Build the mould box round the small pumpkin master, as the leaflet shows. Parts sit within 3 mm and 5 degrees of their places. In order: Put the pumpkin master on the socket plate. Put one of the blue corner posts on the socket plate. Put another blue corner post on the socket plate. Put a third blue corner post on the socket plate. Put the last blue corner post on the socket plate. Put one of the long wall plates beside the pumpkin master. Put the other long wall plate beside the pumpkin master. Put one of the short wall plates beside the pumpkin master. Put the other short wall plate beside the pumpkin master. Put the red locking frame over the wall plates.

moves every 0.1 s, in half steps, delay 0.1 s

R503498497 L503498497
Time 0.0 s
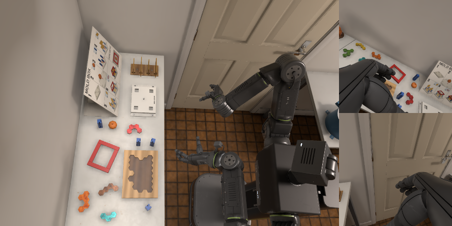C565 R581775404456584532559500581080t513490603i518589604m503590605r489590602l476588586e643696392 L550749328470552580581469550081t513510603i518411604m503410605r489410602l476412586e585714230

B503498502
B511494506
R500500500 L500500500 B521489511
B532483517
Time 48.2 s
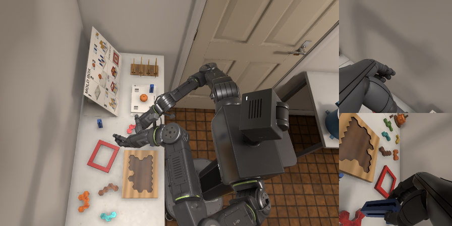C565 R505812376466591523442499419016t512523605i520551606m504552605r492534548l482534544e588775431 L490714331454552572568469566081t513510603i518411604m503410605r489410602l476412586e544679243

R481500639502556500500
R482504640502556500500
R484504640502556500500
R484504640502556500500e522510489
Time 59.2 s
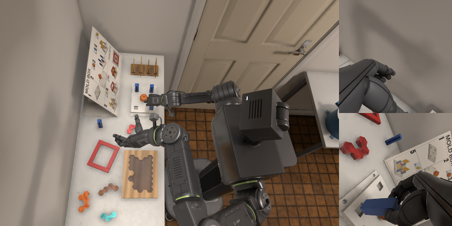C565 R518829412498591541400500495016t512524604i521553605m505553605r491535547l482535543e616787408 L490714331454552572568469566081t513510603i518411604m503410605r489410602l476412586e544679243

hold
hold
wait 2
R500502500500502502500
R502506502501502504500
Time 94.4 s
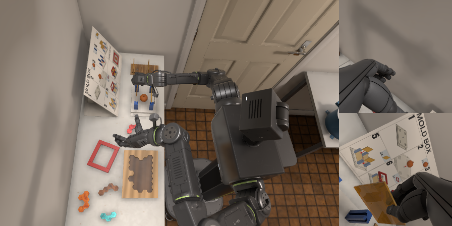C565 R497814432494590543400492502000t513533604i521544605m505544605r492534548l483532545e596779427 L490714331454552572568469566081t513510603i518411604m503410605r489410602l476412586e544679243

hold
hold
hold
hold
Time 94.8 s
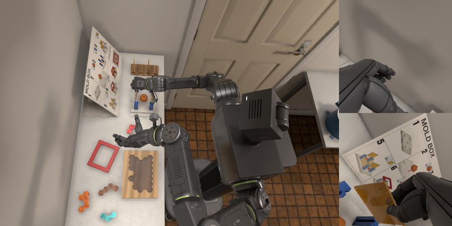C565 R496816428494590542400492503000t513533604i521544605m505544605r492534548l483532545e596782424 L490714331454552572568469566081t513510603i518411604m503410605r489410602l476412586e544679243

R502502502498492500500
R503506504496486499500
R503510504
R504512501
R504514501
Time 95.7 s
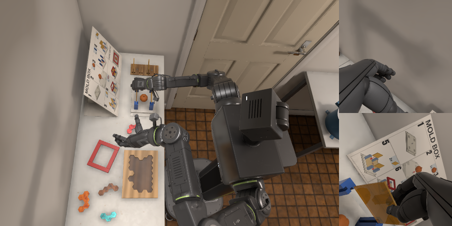C565 R496819429492591540400492497000t513533604i521544605m505544605r492534548l483532545e597781425 L490714331454552572568469566081t513510603i518411604m503410605r489410602l476412586e544679243

R503512504
R502512500506500501500
R503510493510500500500
R502506491510500500500
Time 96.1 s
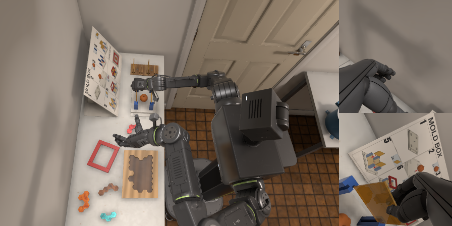C565 R496822430492591540400492496000t513533604i521544605m505544605r492534548l483532545e597781425 L490714331454552572568469566081t513510603i518411604m503410605r489410602l476412586e544679243

hold
hold
hold
hold
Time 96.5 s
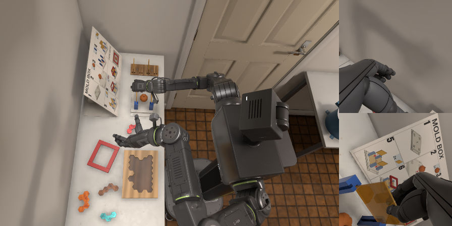C565 R496823429492589544400493496000t513533604i521544605m505544605r492534548l483532545e597782423 L490714331454552572568469566081t513510603i518411604m503410605r489410602l476412586e544679243

R503506495504500501500
R502514491506500501500
R502526491506500501500
R503534493
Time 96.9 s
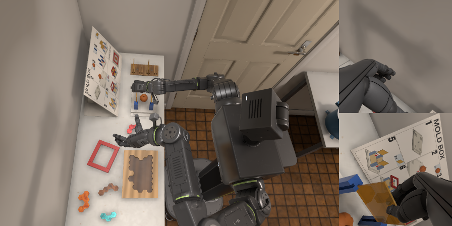C565 R496824429491588546400492496000t513533604i521544605m505544605r492534548l483532545e597783423 L490714331454552572568469566081t513510603i518411604m503410605r489410602l476412586e544679243

R501542496
R502544498
R502546498e496510489
R504544497
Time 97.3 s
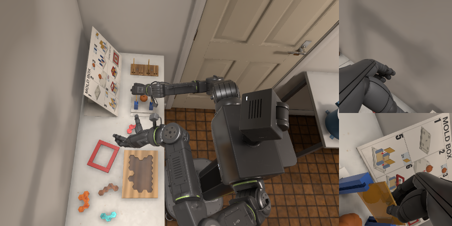C565 R496830428491588547400492496000t513533604i521544605m505544605r492534548l483532545e597785420 L490714331454552572568469566081t513510603i518411604m503410605r489410602l476412586e544679243

R502536498
R504530497
hold
hold
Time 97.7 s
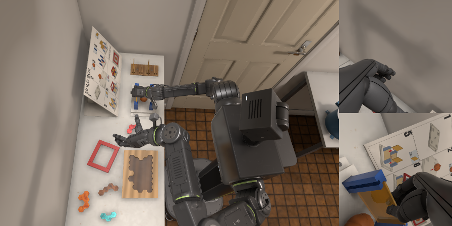C565 R496837428492588547400493496000t513533604i521544605m505544605r492534548l483532545e596786418 L490714331454552572568469566081t513510603i518411604m503410605r489410602l476412586e544679243

R502502498
hold
hold
R502500500t503523489i496489495m499489494l500500501
R502498500t501508497i499496498m500496498l500500501
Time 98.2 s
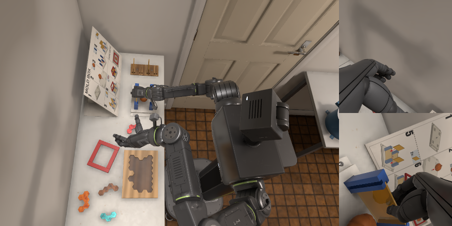C565 R496837428491588547400492496000t513533604i521544605m505544605r492534548l483532545e596787418 L490714331454552572568469566081t513510603i518411604m503410605r489410602l476412586e544679243

Rt500499500i500501500m499500500l501500500
R502494500t500499500m498501500l501500500
R502476502t500499500i500502500m500502500
R502456508t500499500i500502500m500503500
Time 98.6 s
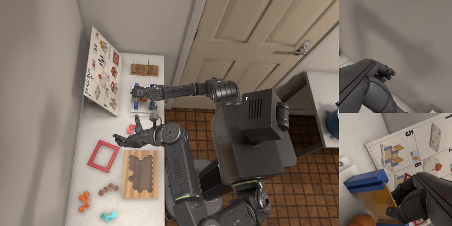C565 R496837428491588547400493496002t513530604i521545605m505545605r492534548l483532546e596787418 L490714331454552572568469566081t513510603i518411604m503410605r489410602l476412586e544679243

R498442531502500500500t500495500i501507500m499506500r500500501l500500501
R496440558502498498500t500489500i500512500m500511500r500498502l500500502
R492450589501498496500t500489500i500512500m500512500r500499504l500500503
R489466615499498494500t500493500i499508500
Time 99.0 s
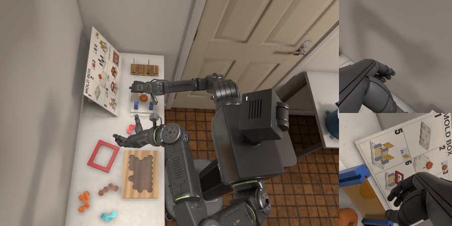C565 R496829434492588547400493495018t513523604i521554605m505554605r492533549l482532547e596783422 L490714331454552572568469566081t513510603i518411604m503410605r489410602l476412586e544679243

R486480631499498494500i499504500l500501502
R486488640501498494500r500500502
R486494640
R487496637501498496500r500500502l500500501
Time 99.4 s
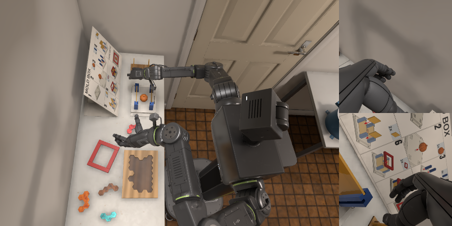C565 R493826454494588547400497494029t513519604i520560605m505560605r492533553l482533549e593774433 L490714331454552572568469566081t513510603i518411604m503410605r489410602l476412586e544679243

R487500627501500496500r500500502
R489502615501500496500
R492510591
R496516568r500501501
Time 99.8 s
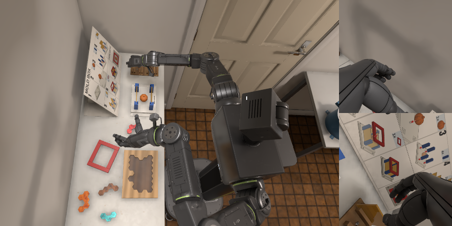C565 R490827473496588547400500493029t513519604i520560605m505560605r492533555l482532550e585765440 L490714331454552572568469566081t513510603i518411604m503410605r489410602l476412586e544679243

R498514541
hold
hold
hold
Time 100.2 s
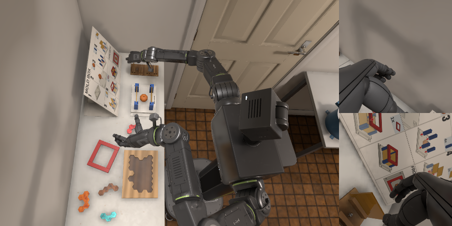C565 R490829480497588547400500493029t513519604i520560605m505560605r492534555l482532550e580762441 L490714331454552572568469566081t513510603i518411604m503410605r489410602l476412586e544679243

hold
hold
R502498502485502499500
R501496506473506497500
R500492512463510497500
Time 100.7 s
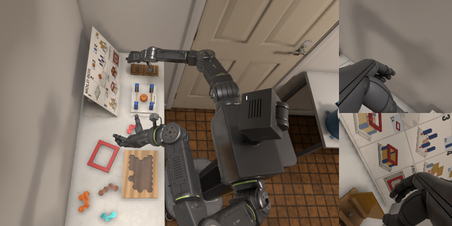C565 R490830480497589546400500494029t513519604i520560605m505560605r492534555l482532550e580762441 L490714331454552572568469566081t513510603i518411604m503410605r489410602l476412586e544679243

R500492512459510498500
R500492508469508498500
hold
R502494498492502500500
